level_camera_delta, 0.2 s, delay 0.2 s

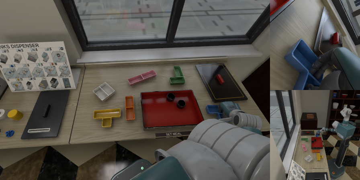R 500 675 291, 32 94 5, 4 -7 100, 17, tips 15 31 124, 23 63 125, 6 63 126, -10 40 66, -21 39 59. Base. Head -29 56. Camera 702, 0 83 56, 100 0 0

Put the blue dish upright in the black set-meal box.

R501501500500500500492t500504500i500496500m500495500r500500500l500500499
